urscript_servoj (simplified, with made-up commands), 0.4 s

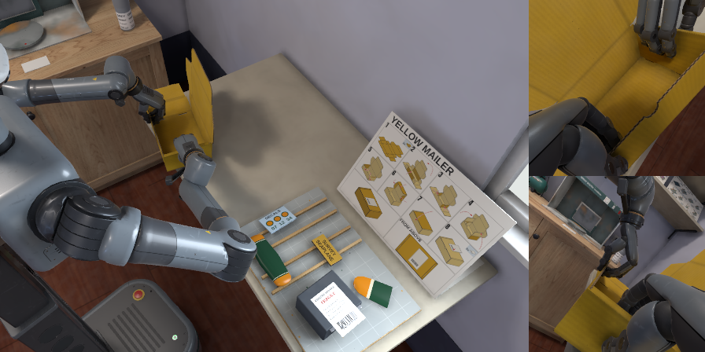R joints 43 43 -85 101 2 -9 51, 469 86 899, 16 37 -92, 35 85 40, 15, tips 17 31 125, 25 62 124, 6 62 125, -14 62 120. L joints 6 57 -26 116 49 -65 5, 486 276 901, -17 14 -98, -82 52 22, 0, tips 16 -38 122, 24 -53 122, 6 -51 122, -13 -48 119. Torso joints 757. Base. Camera 21 -731 2019, 41 42 -81, 71 -70 0
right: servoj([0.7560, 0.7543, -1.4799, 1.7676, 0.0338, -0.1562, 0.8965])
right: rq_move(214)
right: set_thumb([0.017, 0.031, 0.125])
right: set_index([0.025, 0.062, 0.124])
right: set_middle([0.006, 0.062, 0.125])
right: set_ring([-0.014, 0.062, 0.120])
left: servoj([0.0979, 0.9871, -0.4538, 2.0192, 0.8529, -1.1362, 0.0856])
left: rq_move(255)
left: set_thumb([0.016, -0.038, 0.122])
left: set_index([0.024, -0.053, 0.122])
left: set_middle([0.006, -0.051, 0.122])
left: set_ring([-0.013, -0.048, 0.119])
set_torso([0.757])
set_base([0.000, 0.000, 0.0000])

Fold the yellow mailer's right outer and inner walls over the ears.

right: servoj([0.9592, 0.7439, -1.6388, 1.7918, 0.1817, -0.2661, 0.9430])
right: rq_move(254)
right: set_thumb([0.021, 0.058, 0.116])
right: set_index([0.024, 0.050, 0.119])
right: set_middle([0.006, 0.051, 0.119])
right: set_ring([-0.013, 0.051, 0.115])
left: servoj([0.0980, 0.9784, -0.4687, 2.0012, 0.8546, -1.1288, 0.0752])
left: set_thumb([0.021, -0.067, 0.108])
left: set_index([0.023, -0.040, 0.117])
left: set_middle([0.006, -0.046, 0.120])
set_base([0.000, 0.000, -0.0005])
